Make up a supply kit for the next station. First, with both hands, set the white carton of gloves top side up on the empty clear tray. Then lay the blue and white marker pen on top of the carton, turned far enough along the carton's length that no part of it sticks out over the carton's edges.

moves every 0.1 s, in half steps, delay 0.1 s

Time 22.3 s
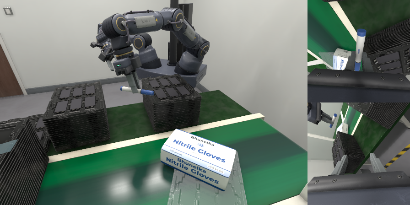C530 R443575484540549423439577518058e402543606 L483572395524596485535506593015e519517464

L584496437496512504500
L585508435496512504500
L584518437494512503500
L582528438496510501500
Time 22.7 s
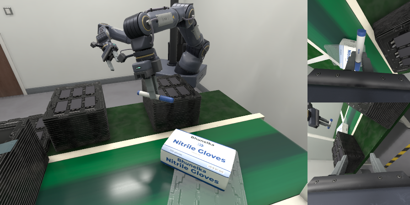C530 R443575484540549423439577518058e402544606 L501573381520596480543510590015e530513460

L580534441496510501500
L575540442497508503500
L577548444497506503500
L571556447499504501500
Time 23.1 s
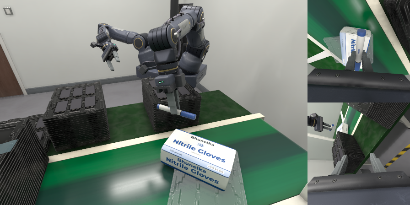C530 R443575484540549423439577518058e402544606 L517581368517596477549512587015e539516454

L567562451
L557562458
L545558466
L528544480
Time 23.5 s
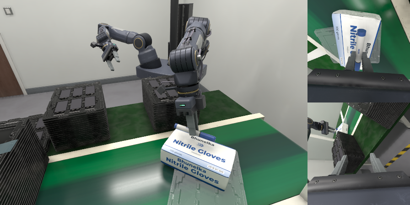C530 R443575484540549423439577518058e402544606 L531594358516596477550512586015e545526446

L516528490
L507516496
L503510500
L501506501
